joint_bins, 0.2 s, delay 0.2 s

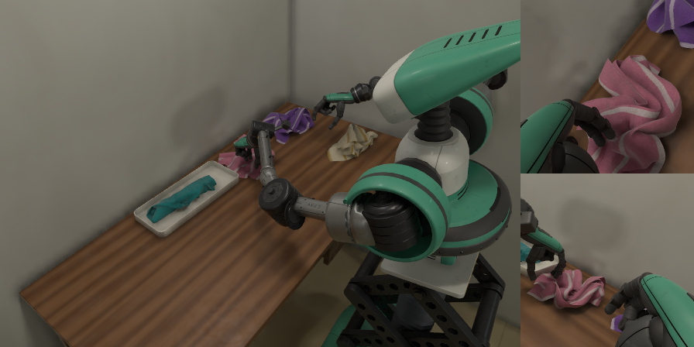R joints 66 103 -74 120 123 -16 -15, 475 -333 939, 25 42 -87, 93 14 33, 32, tips 15 14 125, 15 79 125, 6 44 74, -10 40 66, -22 39 60. L joints 73 -2 -67 56 38 -61 30, 636 -115 838, 1 0 -100, -90 43 -1, 43, tips 15 -18 124, 24 -76 125, 6 -75 125, -10 -40 66, -21 -39 60. Torso joints 223. Base. Camera -70 814 1708, 46 -63 -62, -83 -56 -4

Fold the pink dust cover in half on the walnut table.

128 128 128 128 128 128 128 86 128 128 128 128 128 128 128 128 128 128 128 128 128 128 128 131 128 119 124 134 134 130 110 128 128 128 128 128 128 128 128 128 128 128 128 128 128 128 129 128 128 128
